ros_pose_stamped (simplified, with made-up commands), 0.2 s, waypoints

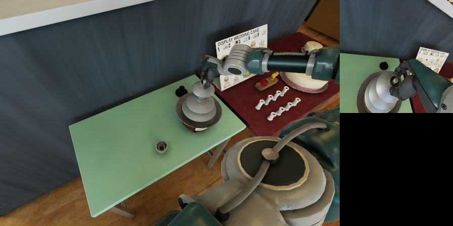R 404 -510 288, 14 17 -98, 76 -65 0, 33, tips 14 23 124, 23 70 125, 6 71 125, -10 43 56, -22 42 51. Base. Head -41 54. Camera 106 -55 783, 44 -38 -81, -65 -76 0
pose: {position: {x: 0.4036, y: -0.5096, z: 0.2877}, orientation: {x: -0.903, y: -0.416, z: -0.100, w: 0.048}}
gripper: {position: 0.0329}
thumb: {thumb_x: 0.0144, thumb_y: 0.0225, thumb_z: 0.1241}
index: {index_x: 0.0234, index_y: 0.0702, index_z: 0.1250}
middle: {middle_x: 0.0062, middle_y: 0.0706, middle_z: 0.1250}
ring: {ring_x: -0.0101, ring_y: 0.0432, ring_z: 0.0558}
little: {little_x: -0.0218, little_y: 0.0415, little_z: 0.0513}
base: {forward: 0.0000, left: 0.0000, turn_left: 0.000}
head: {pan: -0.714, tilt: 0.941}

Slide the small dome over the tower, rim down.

pose: {position: {x: 0.4031, y: -0.5098, z: 0.2736}, orientation: {x: -0.901, y: -0.418, z: -0.105, w: 0.052}}
gripper: {position: 0.0179}
thumb: {thumb_x: 0.0164, thumb_y: 0.0395, thumb_z: 0.1201}
index: {index_x: 0.0224, index_y: 0.0622, index_z: 0.1232}
middle: {middle_x: 0.0063, middle_y: 0.0624, middle_z: 0.1219}
ring: {ring_x: -0.0102, ring_y: 0.0435, ring_z: 0.0555}
little: {little_x: -0.0210, little_y: 0.0407, little_z: 0.0521}
base: {forward: 0.0000, left: -0.0004, turn_left: 0.000}
